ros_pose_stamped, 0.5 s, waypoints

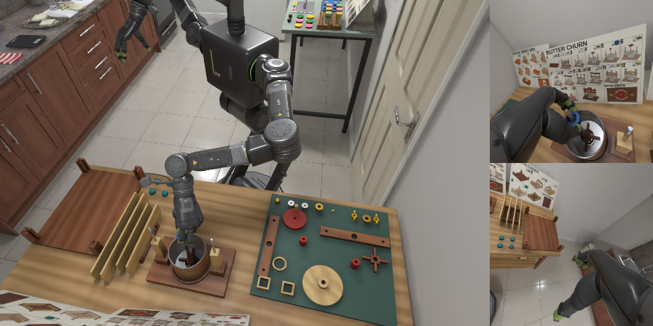R 272 -318 437, 0 0 -100, 100 0 0, 96, tips 15 -12 123, 21 106 124, 4 106 125, -13 107 122, -28 104 102. L 566 376 219, 29 -4 -96, -26 -96 -4, 23, tips 15 -26 124, 23 -63 125, 6 -66 125, -10 -43 56, -22 -42 51. Base. Camera 696 861 1042, -42 -52 -74, -74 67 -4
right_pose: {position: {x: 0.2720, y: -0.3180, z: 0.4368}, orientation: {x: -0.707, y: -0.707, z: 0.000, w: 0.001}}
right_gripper: {position: 0.0960}
right_thumb: {thumb_x: 0.0149, thumb_y: -0.0120, thumb_z: 0.1231}
right_index: {index_x: 0.0211, index_y: 0.1056, index_z: 0.1242}
right_middle: {middle_x: 0.0040, middle_y: 0.1063, middle_z: 0.1253}
right_ring: {ring_x: -0.0125, ring_y: 0.1067, ring_z: 0.1216}
right_little: {little_x: -0.0282, little_y: 0.1044, little_z: 0.1022}
left_pose: {position: {x: 0.5660, y: 0.3764, z: 0.2194}, orientation: {x: 0.980, y: -0.134, z: 0.148, w: 0.001}}
left_gripper: {position: 0.0230}
left_thumb: {thumb_x: 0.0150, thumb_y: -0.0264, thumb_z: 0.1244}
left_index: {index_x: 0.0234, index_y: -0.0630, index_z: 0.1254}
left_middle: {middle_x: 0.0058, middle_y: -0.0657, middle_z: 0.1246}
left_ring: {ring_x: -0.0099, ring_y: -0.0431, ring_z: 0.0560}
left_little: {little_x: -0.0218, little_y: -0.0416, little_z: 0.0506}
base: {forward: 0.0000, left: 0.0000, turn_left: 0.000}

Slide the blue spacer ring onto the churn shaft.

right_pose: {position: {x: 0.2722, y: -0.3178, z: 0.4368}, orientation: {x: -0.707, y: -0.707, z: 0.000, w: 0.001}}
left_pose: {position: {x: 0.5658, y: 0.3764, z: 0.1606}, orientation: {x: 0.980, y: -0.134, z: 0.148, w: 0.001}}
left_gripper: {position: 0.0084}
left_thumb: {thumb_x: 0.0162, thumb_y: -0.0382, thumb_z: 0.1218}
left_index: {index_x: 0.0223, index_y: -0.0558, index_z: 0.1234}
left_middle: {middle_x: 0.0065, middle_y: -0.0607, middle_z: 0.1236}
left_ring: {ring_x: -0.0101, ring_y: -0.0430, ring_z: 0.0558}
left_little: {little_x: -0.0210, little_y: -0.0408, little_z: 0.0510}
base: {forward: -0.0001, left: 0.0001, turn_left: 0.000}
